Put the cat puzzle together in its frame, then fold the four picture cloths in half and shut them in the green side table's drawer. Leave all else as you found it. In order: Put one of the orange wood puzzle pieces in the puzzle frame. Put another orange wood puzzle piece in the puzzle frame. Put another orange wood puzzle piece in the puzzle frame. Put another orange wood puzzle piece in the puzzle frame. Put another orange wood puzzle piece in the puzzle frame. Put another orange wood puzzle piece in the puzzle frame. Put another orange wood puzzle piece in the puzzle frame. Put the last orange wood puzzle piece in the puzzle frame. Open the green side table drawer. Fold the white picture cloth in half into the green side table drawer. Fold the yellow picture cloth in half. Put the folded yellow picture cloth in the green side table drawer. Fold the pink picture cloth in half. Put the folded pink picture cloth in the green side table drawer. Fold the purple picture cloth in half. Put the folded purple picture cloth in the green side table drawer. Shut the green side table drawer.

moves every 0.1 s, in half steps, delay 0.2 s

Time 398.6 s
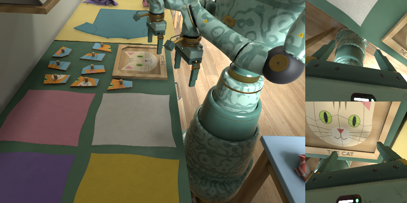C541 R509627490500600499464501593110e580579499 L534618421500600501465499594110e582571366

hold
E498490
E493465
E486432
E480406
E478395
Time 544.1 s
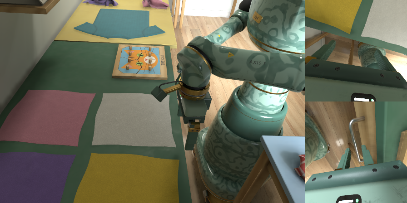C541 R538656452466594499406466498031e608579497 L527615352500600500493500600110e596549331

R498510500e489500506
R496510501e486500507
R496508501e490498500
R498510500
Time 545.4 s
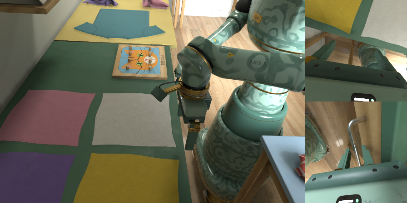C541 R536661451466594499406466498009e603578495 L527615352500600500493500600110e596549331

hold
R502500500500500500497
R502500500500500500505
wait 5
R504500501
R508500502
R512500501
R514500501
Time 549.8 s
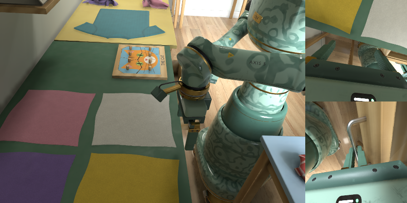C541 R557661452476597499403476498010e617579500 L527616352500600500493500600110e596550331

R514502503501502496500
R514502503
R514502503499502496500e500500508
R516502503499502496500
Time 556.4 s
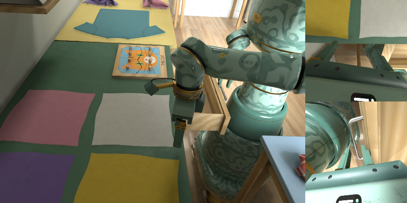C541 R588648453500600500400500499030e632578508 L523617353500600500530500595094e592550334

R485458503 L485504505500538500500
R474464509500500500508 L485504505500538500495
R467468509 L485504505500536500500
R465468509502500498512 L483504502500538500495
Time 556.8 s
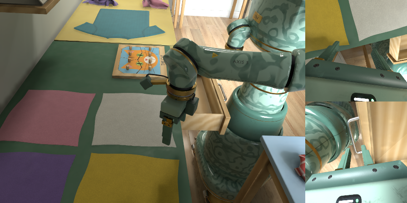C541 R584640453500600499400500499030e630578510 L520618354500600500554500584085e589550337

R467466509 L485504503500538500500
R467466509500500500515e464504513 L485504505500536500496
R467466511 L485502505500538502500
R467468511500500500504 L485504505500538502495
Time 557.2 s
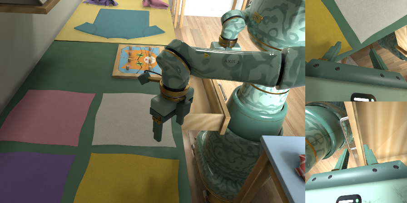C541 R577632455500600500400500499046e623579512 L516619355500600500576499565076e585550339

R467468509 L485504505500538500500
R467466509500500498504 L485504505500538500496
R467466509 L485504505500536500500
R467466509500500500504 L485504503500536500495
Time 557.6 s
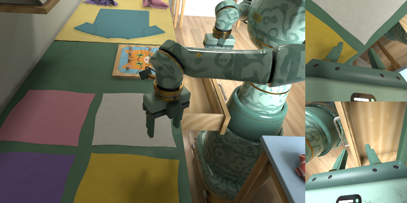C541 R568624458500600500400500498054e614579513 L512620356500600500593500537067e582550342

R467466509e452494514 L485502503500538500500
R469468510 L485504505500536500500
R474474509 L487502503500528500500
R480482506 L491500502500520500500
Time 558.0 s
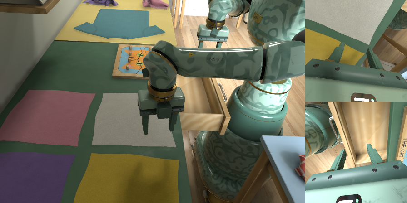C541 R561617460500600500400500498058e605578516 L508621357500600500599500510062e578550345

R491490502 L498500502500510502500
R500496500500498500505 L500500500500504502503
R502500500
R500500500500500500497 L502500500500500500497
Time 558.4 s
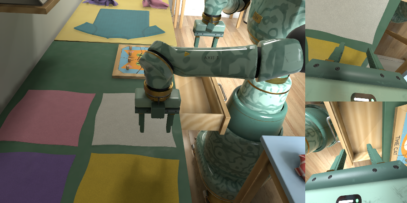C541 R560615460500600500400500498063e601578517 L508621357500600500600500503065e577549346

R500500500
hold
hold
hold
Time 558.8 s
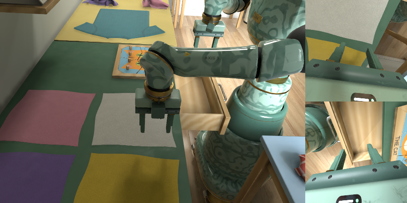C541 R560616460500600500400500498060e601578517 L508622357500600500600500503060e577550346

R495500503502498502500
R487502505503492507500
R476502507505486513500
R465500509508482518500
R453500510509478523500
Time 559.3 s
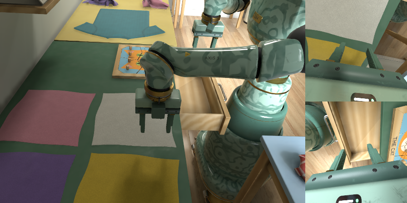C541 R556616461493600503401493490060e601578517 L508622357500600500600500503060e577550346

R444498512510472527500
R438494513515464532500e499500504
R430488513520458537500e500500502
R422480509524456540500e497500503
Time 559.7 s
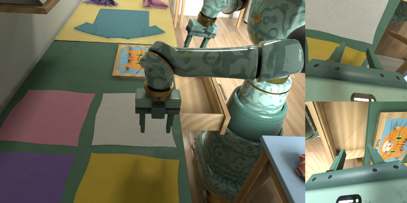C541 R542615464470595508410475465060e599577518 L508622357500600500600500503060e577550346

R417470506529450543500e495498505
R414460501535444547500e494498507
R415450494540442550500e494496509
R420440482546438551500e494496509
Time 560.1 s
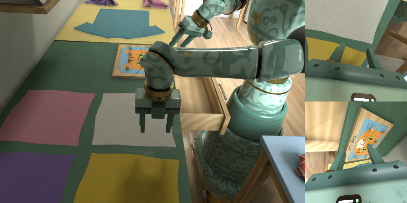C541 R526610465441580510437462432060e598577519 L508622357500600500600500503060e578550346

R427432470553436555500e494496509
R436426457559434558500e492496510
R450422446565434559500e492496510
R468422432572432563500e491496512
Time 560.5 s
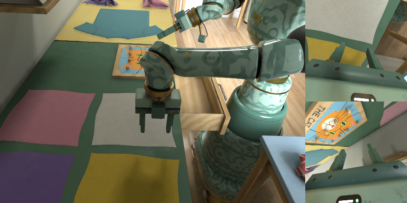C541 R508593457409542496498487401060e596576520 L508622357500600500600500503060e577550346

R485426419578432566500e487494513
R502432406579434569500e479492512
R519442396584432576500e472488514
R538460394587432579500e466484515
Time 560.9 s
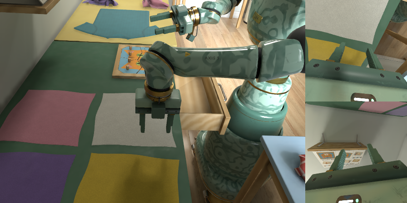C541 R506578438408505461535554423060e592575522 L508622357500600500600500503060e578550346

R555488399587432581500e462480516
R567516410589430581500e459478518
R576546425591430581500e460478516
R578568443585430578500e459476511
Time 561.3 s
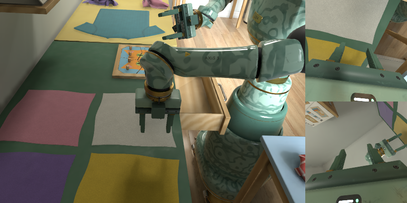C541 R518577417441497420507599491060e584571525 L508622357500600500600500503060e577550346

R575582459577430568500e454474504
R570582470570430556500e450472493
R562572481562432542500e449470483
R553566491558436533500e446468476
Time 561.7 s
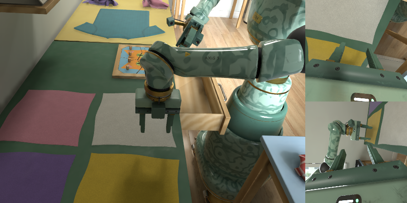C541 R534595408483527405451581532060e575566525 L508621357500600500600500503060e578550346

R542560505557440529500e445466471
R530556521556444527500e447464470
R515550536554450524500e451464471
R502542546552454524500e455464472
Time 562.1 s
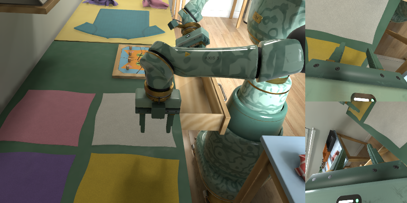C541 R542607410509559420424556532060e564559520 L508622357500600500600500503060e577550346

R488536555552458526500e459464473
R479526559550462523500e465464474
R470518563548466523500e469464475 L500498500
R467508558542470522500e472468478
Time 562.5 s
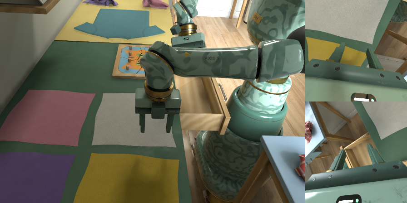C541 R540615421516586452406529521060e556552514 L508622357500600500600500503060e578550346

R463502555539474519500e476470478
R463496549535478516500e480474481
R464492543531482515500e483476482
R469490538526486514500e487480487
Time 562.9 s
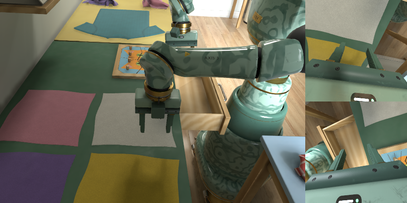C541 R532616433509598481401510506060e551545510 L508621357500600500600500503060e577550346

R475488529520488511500e490484490
R481492522517492508500
R489494514511496505500
hold
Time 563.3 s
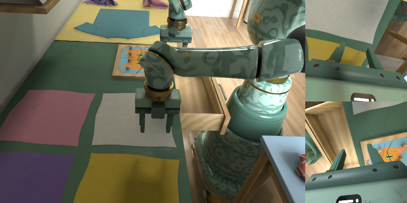C541 R526614440501600498400501498060e548542508 L508621357500600500600500503060e577550346

hold
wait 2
R500498500
Re497504503 Le501506496
hold
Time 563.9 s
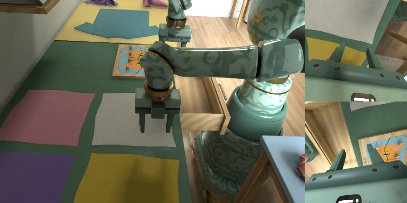C541 R525614441500600500400500497060e548541507 L508621357500600500600500503060e577550346

Re492510507 L500498500e500512492
Re490510506 Le501516488
Re490512508 Le501518488
Re489512506 L500496500e501516488
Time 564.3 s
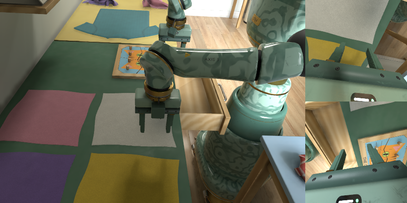C541 R525614441500600500400500497060e547543509 L508621357500600500600500503060e578552344

Re488514508 Le499520485
Re486516507 Le499522485
R500496500e484516507 Le497522485
Re484516507 Le498524483
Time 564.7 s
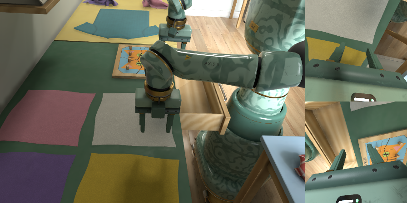C541 R525614441500600500400500497060e544546510 L508621357500600500600500503060e578557341

Re482516506 Le496526483
Re482518506 Le496526483
R500498498500500500500e480518506 L500498500e494526482
Re478518505 Le494526482
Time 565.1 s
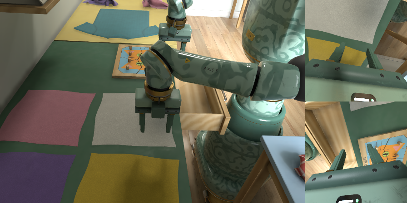C541 R525614441500600500400500497060e540550512 L508621357499600500600501503060e578562337

Re480518506 Le493526484
Re481516504 Le491524484
R502500500500500500500e479514504 Le491524484
Re479514504 Le491524484
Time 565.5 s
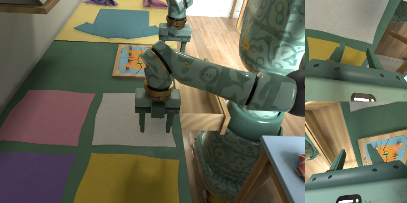C541 R525614441500600500400500497060e536554513 L508621357499600500600501503060e576568333

Re479516502 Le489522483
Re479514502 Le489522483
Re479514502 Le489522485
R502498498e480512500 Le489520485
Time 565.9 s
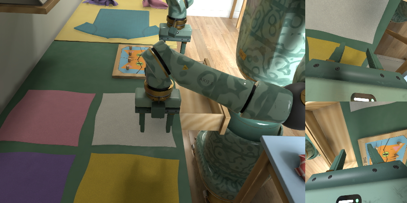C541 R525614441500600500400500497060e531558514 L508621357499600500600501503060e575573329

Re480512500 L500500500e487518485
Re480512500 Le487518485
Re480510500 Le487520485
Re480510500 Le487518485
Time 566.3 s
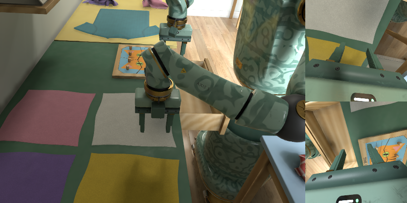C541 R525614441500600500400500497060e527560514 L508621357500600500600500503060e572578325

Re480512500 Le487518487
Re480510500 L500500500e487518487
Re480510498 Le487516487
Re482510498 Le488514487
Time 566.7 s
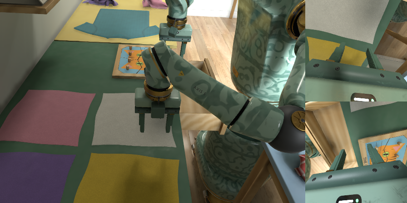C541 R525614441500600500400500497060e522563513 L508621357500600500600500503060e570582322

R502500500e486508499 Le490512492
R502502500e488506499 Le492510492
Re490504498 Le491510494
Re492504498 Le493508494
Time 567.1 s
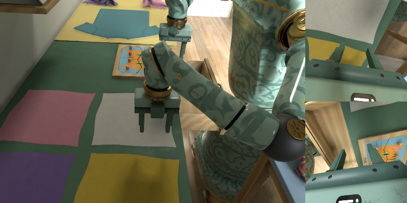C541 R525614441500600500400500497060e519564513 L508621357500600500600500502060e567584320

Re494504499 L500502500500498500500e495506497
Re494504499 Le495506497
hold
hold
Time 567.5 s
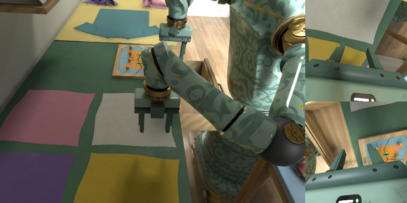C541 R525614441500600500400500497060e517565513 L508621357500600500600500503060e566586319

hold
hold
hold
R492506490 L497504503
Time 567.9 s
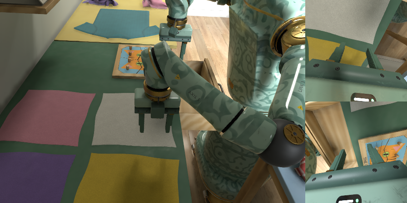C541 R525614441500600500400500497060e517565513 L508621357500600500600500503060e566586319

R482510478 L492506507
R470512467 L486510507
R462516459 L482512508
R459518454 L481512510
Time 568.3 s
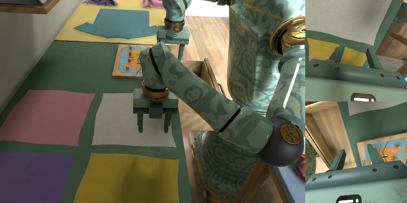C541 R521616437500600501400500497060e517567508 L506623358500600500600500503060e564587320

R459518454 L482512508
R459518454498498502500 L482512508500500500500
R459518454 L481512510
R457518454 L479512512
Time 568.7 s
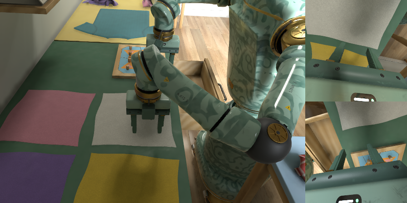C541 R511621425501600500400501497060e517571498 L501626360500600500600500503060e561589323

R459520454 L481512510
R458524456e512528445 L484516509
R460528460500500502500 L487518505
R458536466 L488520508
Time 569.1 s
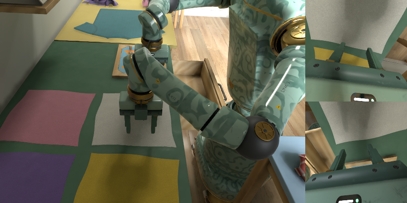C541 R502625416501600500400501496060e519576486 L497629362500600500600500503060e557592326

R459538471 L489518506
R468530477 L490514506
R479522483 L493510503
R490510492 L498504502
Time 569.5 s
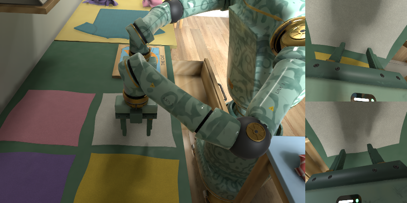C541 R494632409501600500400501497060e523580475 L494633363500600500600500503060e556595329

R497502497
hold
hold
R502504500 L500502502
R502510502 L498506502
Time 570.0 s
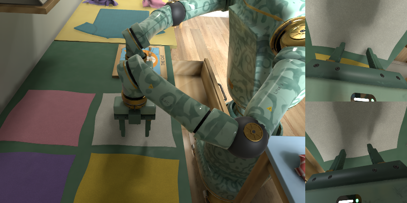C541 R492634408500600500400500496060e524580473 L494634363500600500600500503060e556595329

R502514502 L496510501
R502516502 L496514501500502500500
R502514502 L498512502
R502512502 L498506502
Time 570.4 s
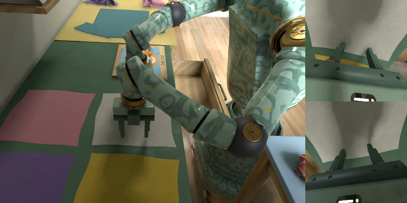C541 R493636408500600500400500496060e525582474 L493636363500600500600500503060e555597331

L498502502
hold
hold
hold
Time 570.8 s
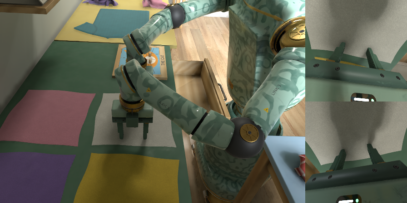C541 R493639409500600500400500496060e525583474 L492637364500600500600500502060e555598331

hold
L502498500
hold
L502498500
L502498500
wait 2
R502500500 L502500500
R502502500 L502502500
R500504500 L500504500
R500506500 L500504500
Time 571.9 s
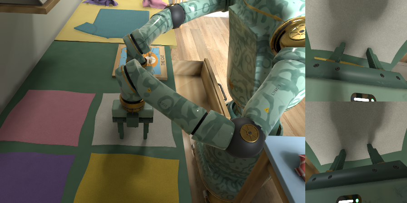C541 R493639409500600500400500496060e525583474 L492638364500600500600500502060e555598331

R502506500 L502504500
L502504500
hold
L502506500
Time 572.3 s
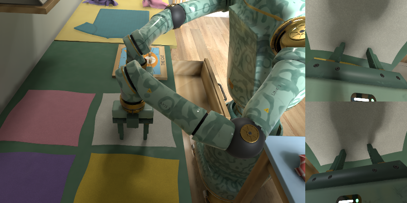C541 R493639409500600500400500497060e525584474 L492638364499600500600501503061e555598331

hold
hold
R500504500500500500494 L502504500500500498494
hold
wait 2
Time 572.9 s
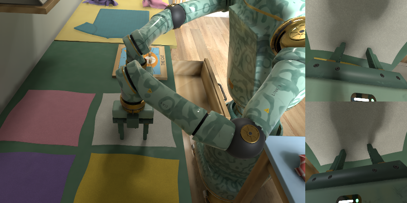C541 R493639409500600500400500497055e525584473 L492638364499600500600501503055e555598331

R500506500500500500494 L502504500500500498494
hold
R500504500
L502506500
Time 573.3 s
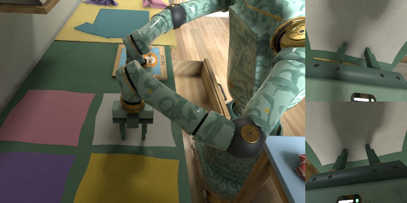C541 R493639409500600500400500497050e525584473 L492638364500600500600500503050e555598331

R500504500500500500494 L502506500500500498495
L502504500
R500506500
hold
R502504500500500500495 L502506500500500498494
hold
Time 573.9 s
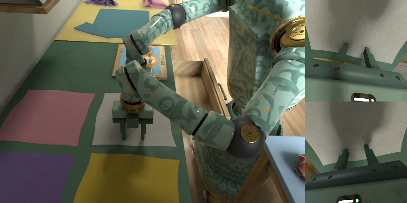C541 R493639409500600500400500497045e525584473 L492638364500600500600500503045e555598331

hold
R500506500
R500506500500500500494 L502504500500500498494
hold
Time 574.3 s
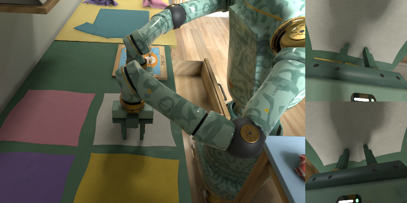C541 R493639408500600500400500497035e525584473 L492638364500600500600500503035e555598331

R500504500 L502506500
hold
R500504500500500500494 L504506501500500498495
R500506500
L502504500
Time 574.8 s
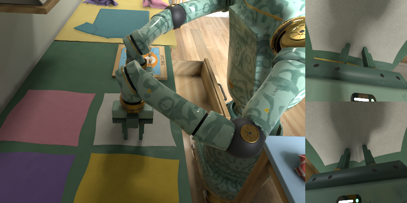C541 R493639408500600500400500497030e525584473 L492638364500600500600500503031e555598331

hold
R500504500500500500494 L502506500500500500494
hold
L502506500500500498500
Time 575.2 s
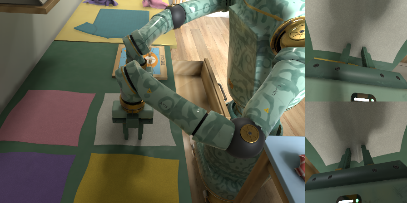C541 R493639408500600500400500497025e525584473 L492638364499600500600501503025e555598331

hold
R500506500500500500494 L502504500500500498495
hold
hold
